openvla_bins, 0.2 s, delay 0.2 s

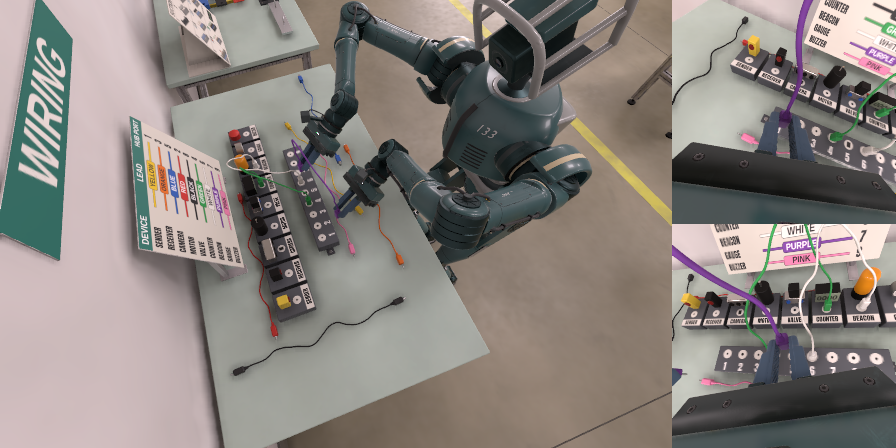R -97 -180 970, -57 69 45, -54 -73 43, 15. L 13 -38 903, -63 66 41, -52 -75 41, 15. Base. Camera 1740, -5 -47 -88

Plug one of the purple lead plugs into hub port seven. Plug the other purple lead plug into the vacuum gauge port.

128 128 128 128 128 128 0 128 128 128 128 128 128 0 130 116 124
